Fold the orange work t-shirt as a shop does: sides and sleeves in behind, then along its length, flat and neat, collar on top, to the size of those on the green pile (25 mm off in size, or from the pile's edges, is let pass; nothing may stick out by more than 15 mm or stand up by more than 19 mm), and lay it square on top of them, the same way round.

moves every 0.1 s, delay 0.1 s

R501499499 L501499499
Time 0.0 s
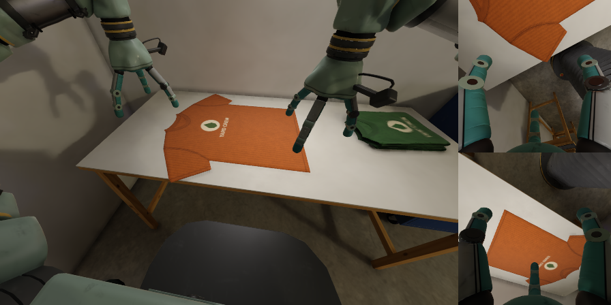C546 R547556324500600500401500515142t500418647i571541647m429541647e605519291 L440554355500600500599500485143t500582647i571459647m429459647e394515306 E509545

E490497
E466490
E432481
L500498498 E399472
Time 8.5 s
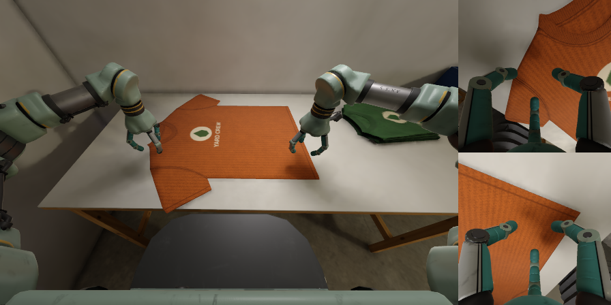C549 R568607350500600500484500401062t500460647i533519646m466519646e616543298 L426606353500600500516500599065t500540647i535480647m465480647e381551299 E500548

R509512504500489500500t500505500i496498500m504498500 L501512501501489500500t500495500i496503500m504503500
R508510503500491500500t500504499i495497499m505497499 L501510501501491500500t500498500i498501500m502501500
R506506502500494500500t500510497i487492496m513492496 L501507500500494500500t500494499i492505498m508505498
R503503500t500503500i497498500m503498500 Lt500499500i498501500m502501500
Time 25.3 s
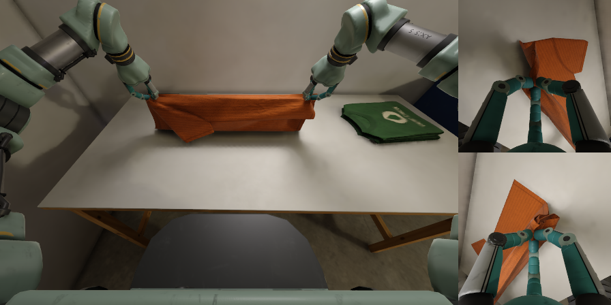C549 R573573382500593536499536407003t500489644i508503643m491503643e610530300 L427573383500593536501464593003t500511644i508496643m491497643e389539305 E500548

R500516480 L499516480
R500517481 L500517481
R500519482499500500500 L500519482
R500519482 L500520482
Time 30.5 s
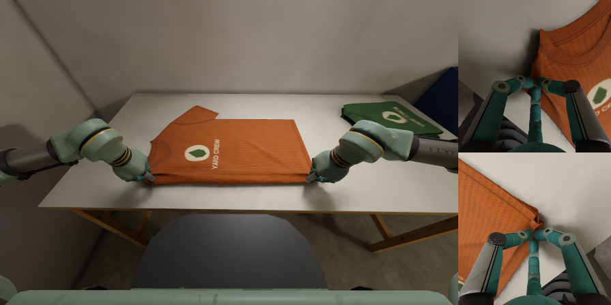C549 R573617324500597524499524403003t500489644i508503643m491503643e634551275 L426617325500597524500476597003t500511644i508496643m491497643e364562277 E500548

R500502484498500500500 L499502484
R500501486498500500500 L499501486
R500500490 L500500490499500500500
hold
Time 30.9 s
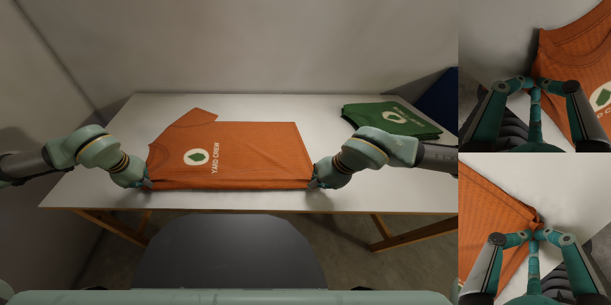C548 R573618319500598521499521402003t500489644i508503643m491503643e635552273 L426618320500598521500479598003t500511644i508496643m491497643e363562275 E500548

hold
hold
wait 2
R501498498499500499500t500516491m522489484 L500498498499500501500t500484491i479512485
Rt500515492i481490487m521490486 Lt500485492i480511486m520509487
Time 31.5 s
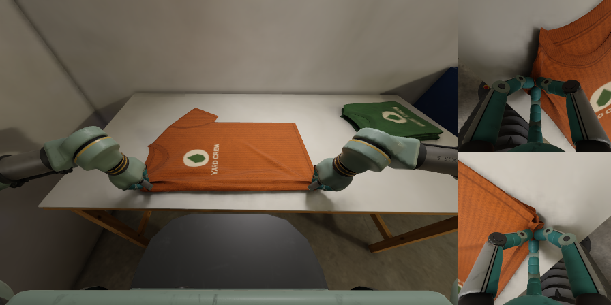C549 R573619317500598521499521402003t500489644i508503643m491503643e635552273 L426619319500598521500479598003t500511644i508496643m491497643e363562275 E500548

R500498498t500513493i484492489m518492488 L500498498t500487493i483509488m517508489
R500498498499500500500t500510495i487494492m514494492 L500498498499500500500t500490495i487507492m513506493
Rt500508496i489495494m512495493 L500498497t500492496i488506494m511504494
R500498498499500500500t500505498i493497497m508497496 L500497497499500500500t500495498i493504497m507502497
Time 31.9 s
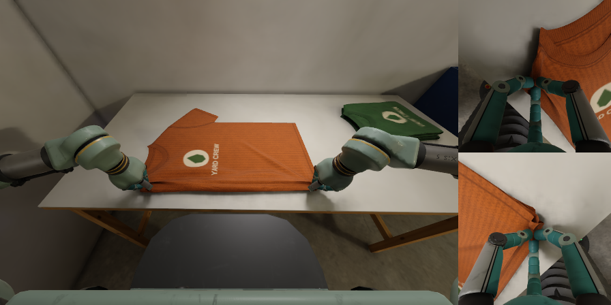C549 R573618317500598519499519402004t500488644i508503643m491503644e635552273 L426618318500598519501481598004t500511644i508496644m491497643e363562275 E500548

R500498498499500500500t500497501i503503501m499502501 L499498497499500500500t500503501i502498501m498497501
R500498498t500493502i509506503m493506503 L500498498t500508502i508495502m492493503
R500498498499500500500t500492502i509507503m492506503 L500498498499500500500t500508502i508495502
R500497498499500500500t500491501i510507502m490507502 L500498498499500500500t500509501i510494502m490493502
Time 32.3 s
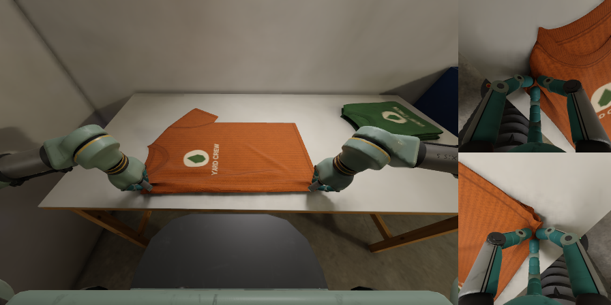C548 R573618317500598518499518402013t500484646i512506645m488507646e635552274 L426618318500598518500482598014t500516646i512493645m487493645e363562275 E500548

R500497498t500496501i505503501m495503501 L500497498t500504500i505497501m495497501
R500497498499500500500t500495500i505503500m495503500 L500498498499500500500t500505500i505497500m495497500
R500498497499500500500 L500498498499500500500i503498500
Rt500495500i504502500m496503500 L500498498498500500500t500505500i504498500m496498500
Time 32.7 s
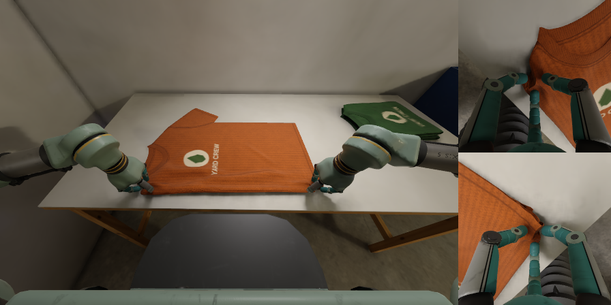C548 R573618316500599517499517401030t500477647i520511646m480511647e635551274 L426618317500599517500483599030t500523647i520489646m480488646e363562275 E500548

R500497498498500500500t500497500i503502500m497502500 L500497498t500504500i504498500
R500493499t500497500i503502500m497502500 L500493499498500500500t500504500m497498500
R499488500497500500500t500497500i503502500m497502500 L500488500498500500500t500503500i503498500m497498500
R499485501 L500485501497500500500
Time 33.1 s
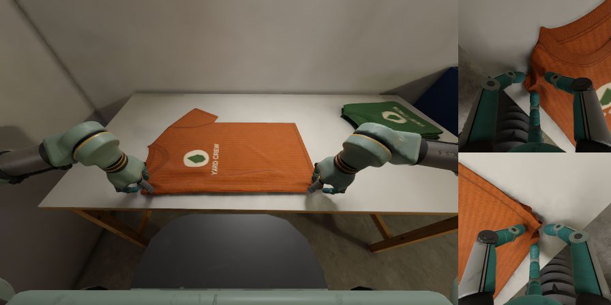C548 R573617316500599515499515401038t500473647i523514646m477514647e635551274 L426617317500599515501485599039t500528647i524486647m477486646e363561276 E500548

R500484502497500500500t500497500i503502500m497502500 L500483502497500500500t500503500i503498500m497498500
R500484502497500500500 L500483502497500500500t500502500m498499500
R500483503497500500500t500498500i502501500 L500483502497500500500t500502500i502499500m498499500
R500482507496500500500m499500500 L500482507497500500500
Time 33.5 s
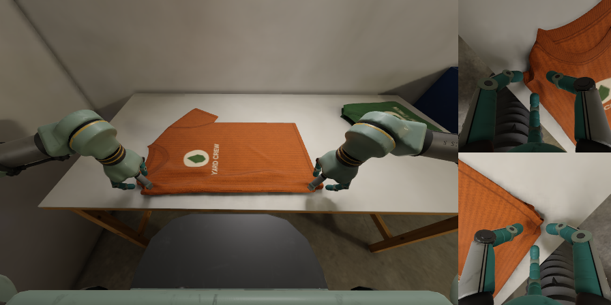C549 R573612316500599512499512401045t500469647i526515646m474516647e634549275 L426612318500599512501488599046t500531647i526485647m474485646e364559277 E500548

R500481512496500500500t500499500m499500500 L500481512496500500500t500501500
R500480516495500500500i501500500 L500480516496500500500
R500480518496500500500t500499500m499501500 L500480518495500500500t500501500i501499500m499499500
R500480518496500500500 L500480517495500500500
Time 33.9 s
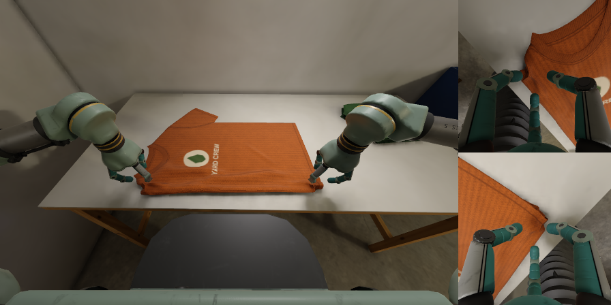C549 R573606320500600507499507400047t500468647i527516647m473516647e632546278 L426606322500600507500493600047t500532647i527484647m473484647e366556281 E500548

R500480517496500500500t500499500i501501500m499501500 L501480517496500500500t500501500i501499500
R500480517496500500500 L500480517496500500500i501500500m499500500
R500480516496500500500 L500481516496500500500
R500485512497500500500 L500486512
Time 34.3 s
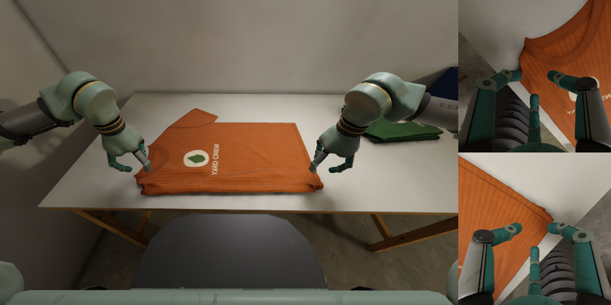C549 R573600326500600502499502400049t500467647i528516647m472517647e629542282 L426600327500600502501498600050t500533647i528484647m472484647e369552286 E500548

hold
hold
L500498499
hold
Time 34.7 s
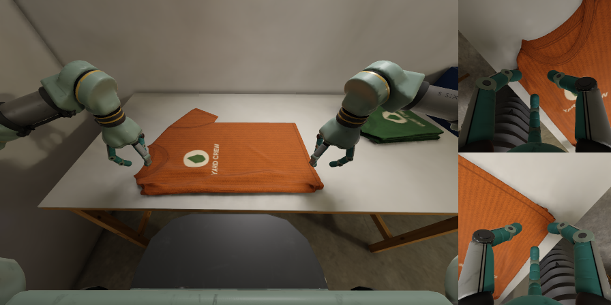C549 R573597329500600500499500400050t500467647i528517647m472517647e628540284 L426597330500600500501500600050t500533647i528484647m471484647e371550288 E500548

hold
R500500505500497500500t500503499i497498499m504497499 L500499505500504500500t500498499i497502499m503502499
R500500511500493500500t500506498i493496498m508495497e493494508 L500499511500507500500t500494499i492504498m508504498
R500500517500490500500t500502500i498498500m503498499e491494511 L500500517500511500500t500498499i497501499m502501499
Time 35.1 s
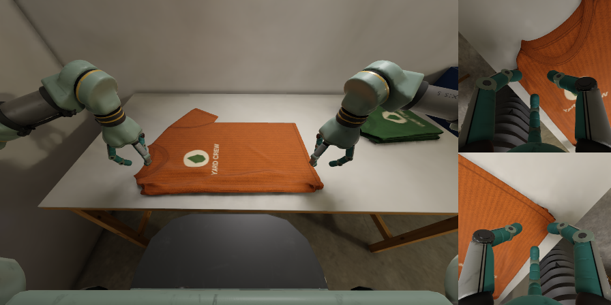C549 R573597330500600500501500400046t500469646i527516646m473516647e627540284 L426597331500600500502500600047t500532646i527484646m473484646e371550288 E500548

R500500521500488500500t500499501i501500501m498501501 L500500521500512500500t500496499i495503498m505503498
R500500522500486500500 L500500523500514500500t500502501i503498501m497498501
R500501524500485500500 L500501524500515500500
R500501524501484500500i501501500 L500502524500516500500
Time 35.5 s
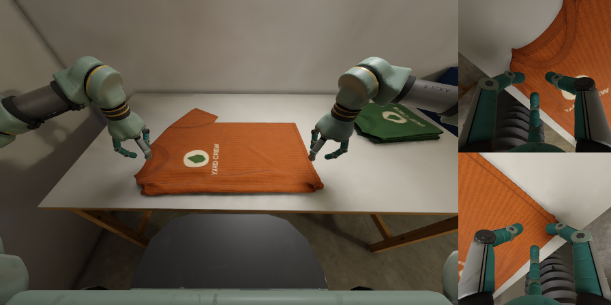C549 R573598336500600499515499401045t500469647i526515647m474515647e625538288 L426598338500600499516501599041t500529646i524486645m476486645e373549291 E500548

R500502525501484500500 L500503525501516500500
R500503526501483500500 L500503526501517500500
R500504526500482500500 L500503526501517500500
R500505527500482500500 L500504527500518500500
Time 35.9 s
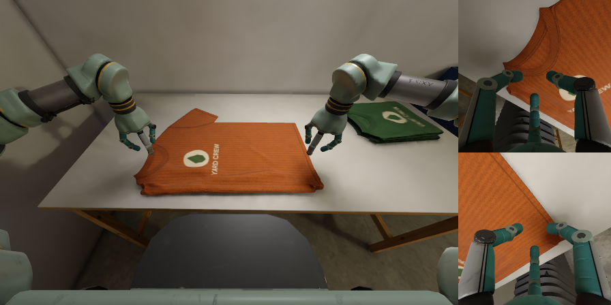C549 R573599345500600500533500406046t500469647i527516647m473515647e621538292 L426599346500600499535500594046t500531647i526485646m473485646e377548295 E500548

R500505527500482500500 L500505527500518500500
R500506526501482500500 L500506527501519500500
R500506526501481500500 L500506526501519500500
R500507525501482500500 L501507525501518500500
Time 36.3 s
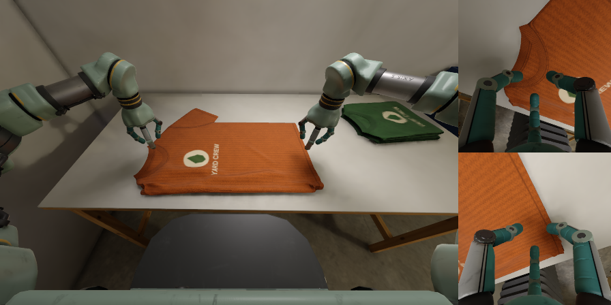C549 R573601354500600500552500414046t500469647i527516647m473515647e616538297 L426601355500600499554500584046t500531647i526485646m473485646e382547300 E500548

R500507525500484500500 L501508525500516500500
R500510524500485500500 L500510524500515500500
R500512523500486500500 L500512523501514500500
R500514522501487500500 L500513522501513500500
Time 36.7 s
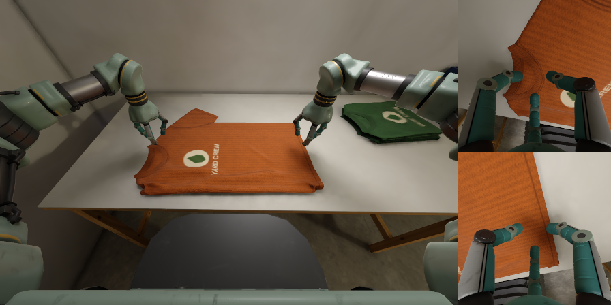C549 R573604363500600499567500426046t500469647i527516647m473515647e611539302 L426604364500600499568501573046t500531647i526484646m473485646e387547304 E500548

R500514521501487500500 L500514521501513500500
R501515519501488500500 L500515519500512500500
R500516518500488500500 L500516518500512500500
R500516517501489500500 L500516517500511500500
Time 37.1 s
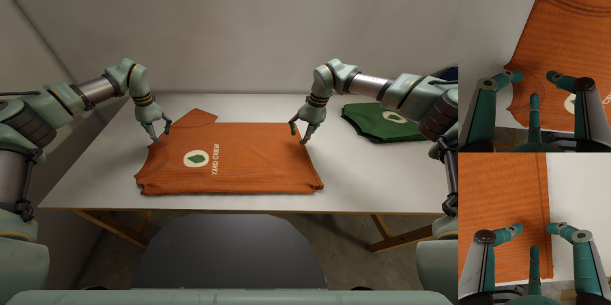C549 R573609370500600500577500436046t500469647i527516647m473515647e606541306 L426609371500600499578500562046t500531647i526484646m473485646e392549308 E500548

R500515515500490500500 L499515516501510500500
R501514513501491500500 L500514514501509500500
R501512511500491500500 L500512511501508500500
R500509507 L500508507
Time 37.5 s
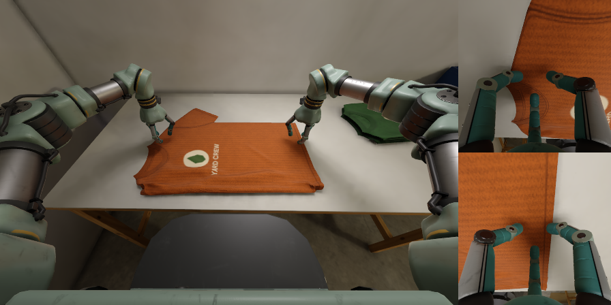C549 R573615375500600500584500446046t500469647i527516647m473515647e601545310 L426615377500600500585500553046t500531647i526484646m473485646e397552311 E500548

hold
hold
hold
L500499498
hold
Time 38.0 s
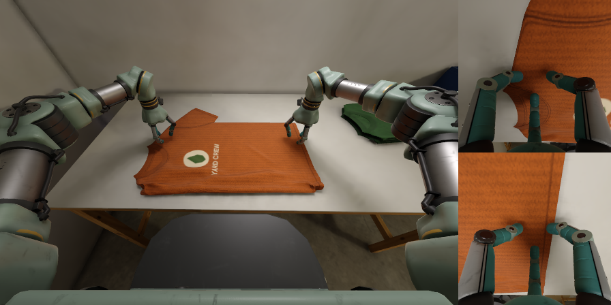C549 R573617377500600499586500449046t500469647i527516647m473515647e599546311 L426617378500600500587500550046t500531647i526484646m473485646e399553312 E500548

R500500499 L500500499
R500501499 L500502499500501500500
R500503500 L499504498
R500505500 L498506498
R500507500 L497506498
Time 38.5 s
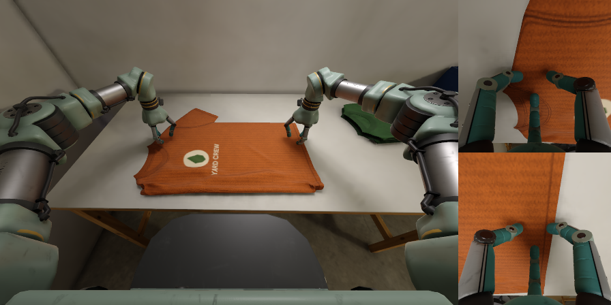C549 R573617377500600499586500449046t500469647i527516647m473515647e599547311 L426617378500600500587500549046t500531647i526484646m473485646e399553312 E500548

R500507500 L497507498
R500507500 L497507498
R500506500 L498507497
R500504499
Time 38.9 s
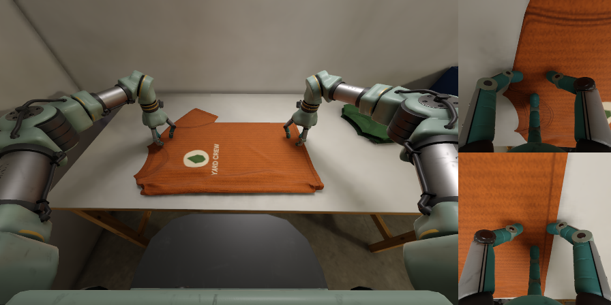C549 R574620377500600499586500449046t500469647i527516647m473515647e598548312 L425620378500600500587500549046t500531647i526484646m473485646e399555312 E500548

L499502498
hold
R500502499t500501500m501499500
Rt500504499i496497499m506497498 Lt500496499i496503499m504502499
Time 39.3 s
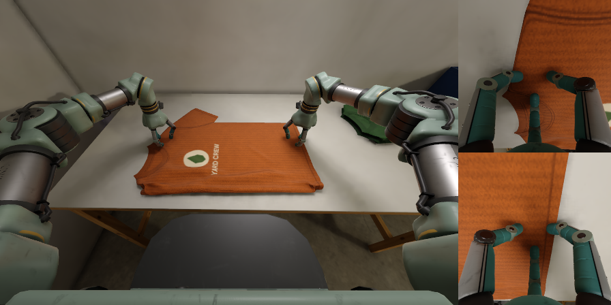C549 R573621378500600500586500449046t500469647i527516646m473515647e598549313 L425621378500600500587500549046t500531647i526485646m474485646e398556312 E500548

Rt500508497i491495497m510494496 Lt500492497i491505497m509505497
Rt500507498 Lt500489497i488507496m512507496
Rt500507498i492495497m508496497 Lt500489496i488507495m512507495
Rt500506498i494496498m507496498 Lt500491497i490506496m510506496
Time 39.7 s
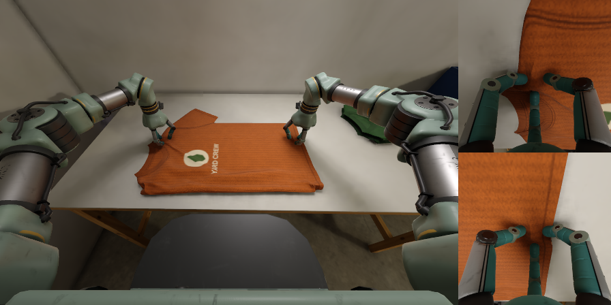C549 R573621378500600499586500449029t500475645i519512644m482510644e597549312 L425621378500600500587500549027t500523644i517490643m482490643e398556312 E500548

Rt500507498i493496498m507496498 Lt500494499i494503499m506503499
Rt500506498i494497498 Lt500497501i498501501m502501501
Rt500506499i494497498m505497498
Ri496498499m503498499 Lt500499501i501500502m500500502
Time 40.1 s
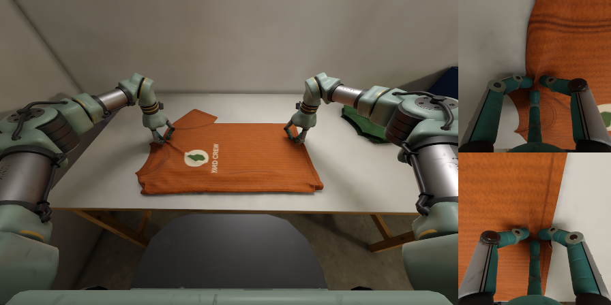C549 R573622378500600499586500449014t500482643i512507642m489507642e598549312 L425622378500600500587500549014t500517644i511493642m488493642e398556312 E500548

Rt500504499i497498499m504498499 Li502499502m499499502
Rt500503500i498499500m502499500 Lt500500501i502499502m498499502
Ri498498500m502499500 Lt500499501i500500501m500500501
Rt500502500
Rt500504499i497498499m503498499 Lt500497499i498502499m502501499
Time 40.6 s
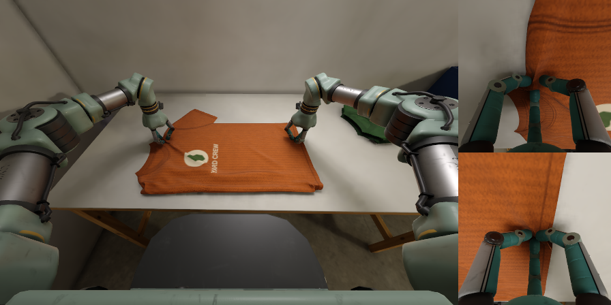C549 R574622378500600499586500449006t500487643i509505641m492505641e598549312 L425621378500600500587500549015t500517645i513493644m487493644e398556312 E500548

Ri496498499m504498499 Lt500494498i495503497m505503497
Rt500505499i494496498m506497498 Lt500493498i493504497m507504497
Rt500507497i491495495m508496496 Lt500490496i489506494m511506494
Rt500508496i489494493m510495494 Lt500489495i488507493m512507493
Rt500508497i489494494 Lt500489494i487508492m514507492
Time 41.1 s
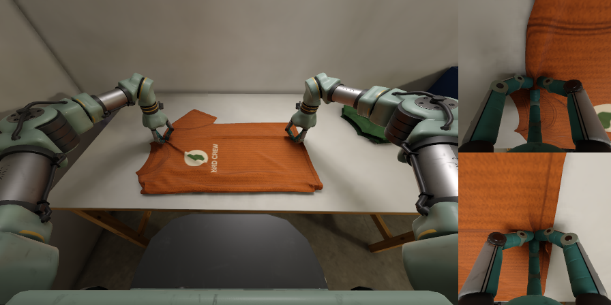C549 R573622378500600499586500449001t500490642i508504642m493503641e598549312 L425621378500600500587500549006t500512644i509495643m491496643e398556312 E500548

Rt500510496i487493492m513494493 Lt500487493i484509490m516508490
Rt500513494i483491489m516492490 Lt500485492i482511488m518509488
Rt500514492i481489487m518491488 Lt500484491i481511486m519510487
Rt500515491i480489486m519490487 Lt500483490i480512485m520510486
Rt500516491i480488485m519490486 Li479512485m520511485
Rt500516490i479488484m520490485
Rt500517490
Lt500482490m521511485
hold
hold
Li479513484
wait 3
R500498498t500515491i480489486m518490487
R499496498t500514492i481489487m517491488
R499495498t500510494i486492491m512494492
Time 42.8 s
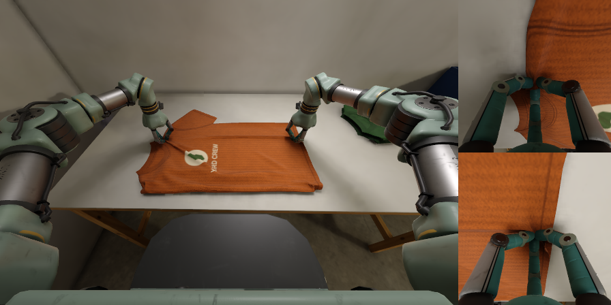C549 R573621378500600499586500449000t500491644i508504643m494502642e598549312 L425621378500600500587500549004t500511644i508495643m492496643e398556312 E500548

R499495498t500499500i498499499m500501500
R500494498t500492503i507504503m491506504
R500494498t500490502i509506503m489508504
Rt500488502i511507503m488509504
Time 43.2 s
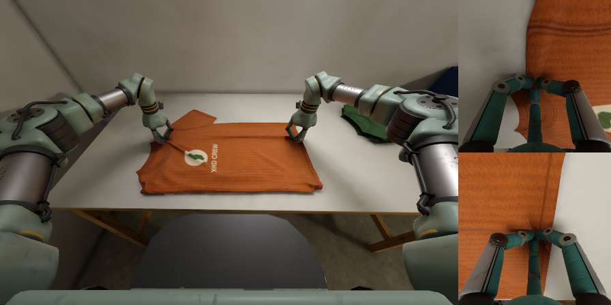C549 R573620377500600499586500449003t500489645i509505644m492503643e598549312 L425621378500600500587500549004t500511644i508495643m492496643e398556312 E500548

R499497498t500494501i506504502m494505502
Rt500498500i502501500m498502500
Rt500499500i502501500m498501500
hold
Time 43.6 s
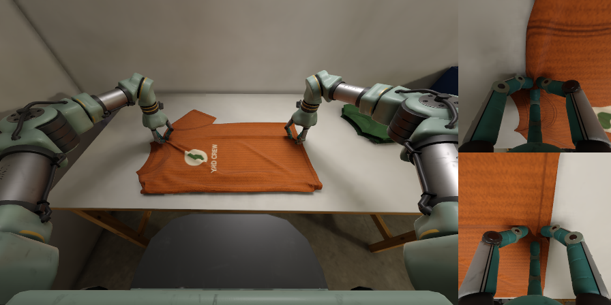C549 R573620377500600499586500449026t500479647i518510647m482511647e598548312 L425621378500600500587500549004t500511644i508495643m492496643e398556312 E500548

R499498498t500496500i504502500m496502500
Rt500497500
R498499498
hold
R499499498t500498500i502501500m498501500
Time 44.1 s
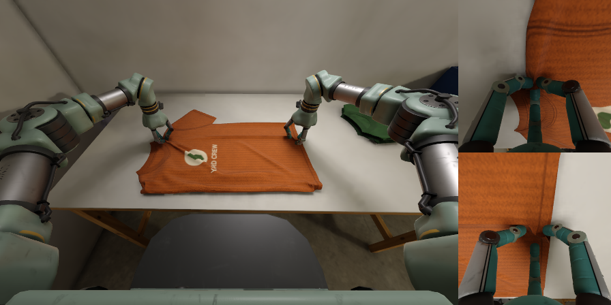C549 R573619377500600499586500449033t500475647i521512647m479513647e598548312 L425621378500600500587500549004t500511644i508495643m492496643e398556312 E500548

Rm498501500
R499498498t500498500i502501500
hold
Rt500497500i503502500m497501500
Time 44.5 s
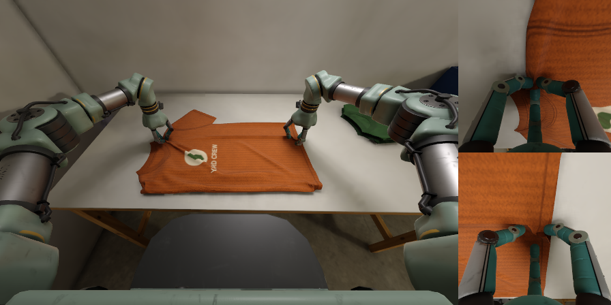C549 R573620377500600499586500449038t500473647i523513647m477514647e598548312 L425621378500600500587500549004t500511644i508495643m492496643e398556312 E500548

hold
R499499498m498501500
hold
Rt500498500i502501500m498501500
hold
Rt500498500
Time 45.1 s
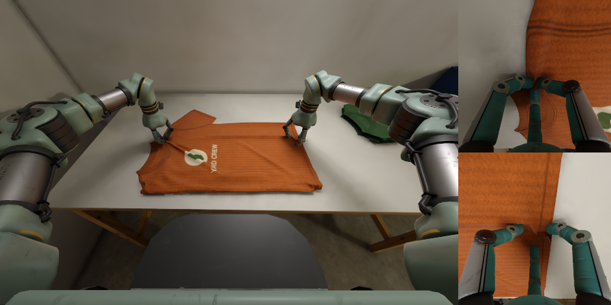C549 R572620377500600499586500449045t500469647i527515647m473515647e598548312 L425621378500600500587500549004t500511644i508495643m492496643e398556312 E500548

R499499498
Rt500497500i502501500m498502500
hold
R499498498m498501500
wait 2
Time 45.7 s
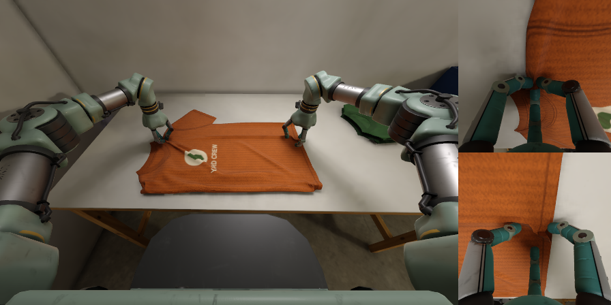C549 R572620376500600499586500449051t500466647i529517647m471517647e598548312 L425621378500600500587500549004t500511644i508495643m492496643e398556312 E500548

R500500498
R500502499
R500504499
R500505499
R500505498
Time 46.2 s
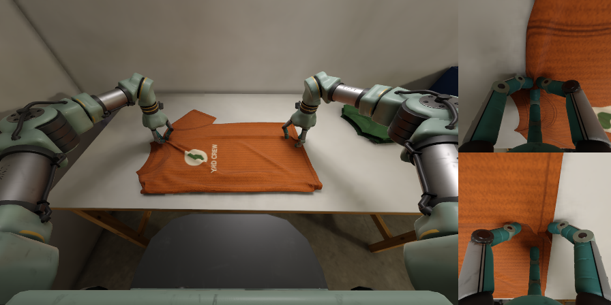C549 R572621376500600499586500449051t500466647i529517647m471517647e598548312 L425621378500600500587500549004t500511644i508495643m492496643e398556312 E500548

R500504498
R500504498
hold
R500504499i501501500
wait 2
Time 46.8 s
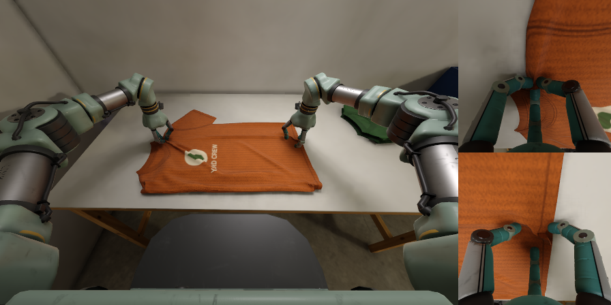C549 R572621377500600500586500449052t500466646i529517647m471517646e598549312 L425621378500600500587500549004t500511644i508495643m492496643e398556312 E500548

hold
Rt500502500i498498500m502498500
Rt500506499i493496498m507496498
R500504498t500509497i488493496m512493496
Rt500509497i489493496
Rt500505499i495497499m506497499
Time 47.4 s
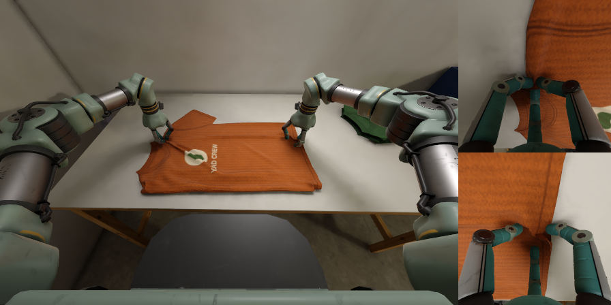C549 R572621377499600500586500449040t500471645i523514645m476514645e598549312 L425622378500600500587500549004t500511644i508495643m492496643e399556312 E500548

Rt500501501i500500501m500500501
Ri503502502m498501502
R501502498500500499500m497501502
Rt500499501i503502501m497502501
Rt500498502i504502502m496502502
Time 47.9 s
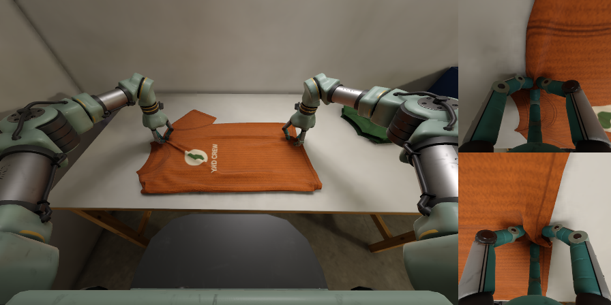C549 R572621377499600500586501449032t500474645i520512644m480512644e599549312 L425621378500600500587500549004t500511644i508495643m492496643e398556312 E500548

Rt500497502i504502502m495503502
Rm497502502
Rt500501500i497498499m502499500
Rt500505499i492495497m507496498
Rt500510497i486492494m513493495
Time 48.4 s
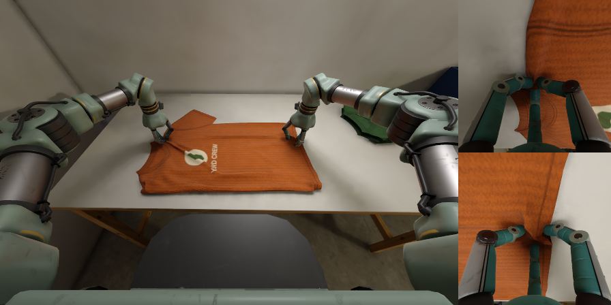C549 R572621377500600500586500449034t500474646i522512645m479512645e599549312 L425621378500600500587500549004t500511644i508495643m492496643e398556312 E500548

Rt500514495i483490492m517490492
Rt500514494i485492492m515491492
Rt500510496i491495496m510494495
Rt500505499i494498499m506497498
